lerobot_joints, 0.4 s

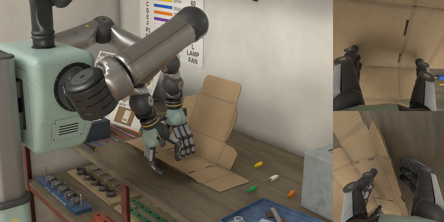R joints 118 4 -125 129 -63 -13 44, 430 -69 898, 37 -10 -93, -89 24 -38, 53, tips 0 -36 145, 23 35 147, 0 34 147, -23 34 147. L joints 104 16 -118 88 -66 11 72, 574 84 880, 5 1 -100, 0 100 1, 126, tips 0 75 145, 23 -74 147, 0 -74 147, -23 -74 146. Torso joints 713. Base. Camera -546 -1417 1591, 56 77 -30, 81 -59 -1
{"right_j1.pos": 117.9, "right_j2.pos": 4.1, "right_j3.pos": -124.9, "right_j4.pos": 129.4, "right_j5.pos": -63.5, "right_j6.pos": -13.3, "right_j7.pos": 44.0, "right_grip.pos": 42, "right_thumb_x.pos": 0.0, "right_thumb_y.pos": -36.1, "right_thumb_z.pos": 144.8, "right_index_x.pos": 23.0, "right_index_y.pos": 35.0, "right_index_z.pos": 147.0, "right_middle_x.pos": 0.0, "right_middle_y.pos": 34.5, "right_middle_z.pos": 146.8, "right_ring_x.pos": -23.0, "right_ring_y.pos": 34.4, "right_ring_z.pos": 146.7, "left_j1.pos": 103.5, "left_j2.pos": 15.5, "left_j3.pos": -118.1, "left_j4.pos": 87.8, "left_j5.pos": -65.7, "left_j6.pos": 10.8, "left_j7.pos": 72.3, "left_grip.pos": 100, "left_thumb_x.pos": 0.0, "left_thumb_y.pos": 75.3, "left_thumb_z.pos": 144.9, "left_index_x.pos": 23.0, "left_index_y.pos": -74.1, "left_index_z.pos": 146.5, "left_middle_x.pos": 0.0, "left_middle_y.pos": -73.7, "left_middle_z.pos": 146.6, "left_ring_x.pos": -23.0, "left_ring_y.pos": -74.3, "left_ring_z.pos": 146.5, "t1.pos": 713.0, "forward.pos": 0.0, "left.pos": 0.0, "turn_left.pos": 0.0}

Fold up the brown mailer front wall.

{"right_j1.pos": 117.8, "right_j2.pos": 4.0, "right_j3.pos": -124.9, "right_j4.pos": 129.4, "right_j5.pos": -63.5, "right_j6.pos": -13.3, "right_j7.pos": 44.0, "right_grip.pos": 42, "right_thumb_x.pos": 0.0, "right_thumb_y.pos": -35.8, "right_thumb_z.pos": 144.8, "right_index_x.pos": 23.0, "right_index_y.pos": 35.1, "right_index_z.pos": 146.9, "right_middle_x.pos": 0.0, "right_middle_y.pos": 34.0, "right_middle_z.pos": 146.8, "right_ring_x.pos": -23.0, "right_ring_y.pos": 34.0, "right_ring_z.pos": 147.0, "left_j1.pos": 102.1, "left_j2.pos": 15.4, "left_j3.pos": -118.6, "left_j4.pos": 86.9, "left_j5.pos": -64.9, "left_j6.pos": 10.0, "left_j7.pos": 71.7, "left_grip.pos": 100, "left_thumb_x.pos": 0.0, "left_thumb_y.pos": 75.6, "left_thumb_z.pos": 145.4, "left_index_x.pos": 23.0, "left_index_y.pos": -74.2, "left_index_z.pos": 146.4, "left_middle_x.pos": 0.0, "left_middle_y.pos": -73.7, "left_middle_z.pos": 146.7, "left_ring_x.pos": -23.0, "left_ring_y.pos": -74.4, "left_ring_z.pos": 146.9, "t1.pos": 713.0, "forward.pos": -0.1, "left.pos": 0.1, "turn_left.pos": 0.0}
